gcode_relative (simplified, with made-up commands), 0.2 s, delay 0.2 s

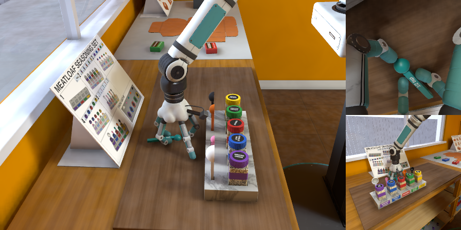R 637 272 8, 0 0 -100, 98 20 0, 40, tips 0 -28 132, 112 -36 130, 16 23 132, -16 22 132, -113 -37 129. Base. Camera 545 1164 660, 9 -84 -53, -100 -8 -4

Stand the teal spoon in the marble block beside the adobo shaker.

G91 G1 X0.0 Y0.0 Z0.0 A0.0 B0.0 C0.0 S25.6
M100 (thumb) 0.0 7.3 -0.1
M100 (middle) -4.2 -5.4 -0.2
M100 (ring) 4.3 -5.3 -0.4
